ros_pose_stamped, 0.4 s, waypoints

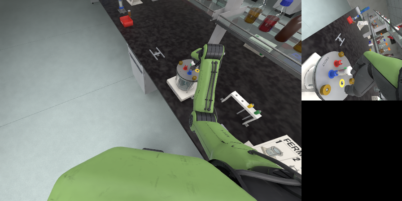R 662 -201 1105, 20 -38 -90, 90 43 2, 21, tips 15 22 124, 15 72 125, 7 43 74, -10 40 66. Base. Camera 115 9 1589, 48 6 -87, 13 -99 0
pose: {position: {x: 0.6616, y: -0.2011, z: 1.1045}, orientation: {x: 0.524, y: 0.824, z: -0.108, w: 0.190}}
gripper: {position: 0.0211}
thumb: {thumb_x: 0.0148, thumb_y: 0.0218, thumb_z: 0.1242}
index: {index_x: 0.0149, index_y: 0.0724, index_z: 0.1254}
middle: {middle_x: 0.0066, middle_y: 0.0433, middle_z: 0.0738}
ring: {ring_x: -0.0100, ring_y: 0.0401, ring_z: 0.0663}
base: {forward: 0.0000, left: 0.0000, turn_left: 0.000}

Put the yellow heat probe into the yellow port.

pose: {position: {x: 0.6179, y: -0.3382, z: 1.0862}, orientation: {x: 0.708, y: 0.683, z: -0.129, w: 0.127}}
gripper: {position: 0.0216}
thumb: {thumb_x: 0.0149, thumb_y: 0.0213, thumb_z: 0.1242}
index: {index_x: 0.0148, index_y: 0.0727, index_z: 0.1254}
middle: {middle_x: 0.0065, middle_y: 0.0433, middle_z: 0.0739}
ring: {ring_x: -0.0100, ring_y: 0.0401, ring_z: 0.0662}
